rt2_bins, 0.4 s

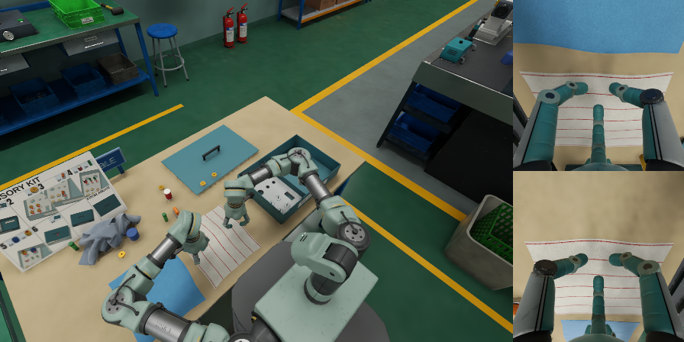R 446 -96 53, 0 0 -100, -87 49 0, 37, tips 0 -27 146, 23 13 146, -23 13 146. L 445 105 48, 0 0 -100, 86 50 0, 37, tips 0 27 146, 23 -13 147, -23 -13 147. Base. Camera 18 261 1062, 43 -47 -77, -69 -72 5

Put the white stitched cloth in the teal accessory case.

0 128 129 124 128 128 128 188 128 128 128 128 128 128 128 128 128 128 127 125 128 128 128 188 128 128 128 128 128 128 128 128 128 128 128 128
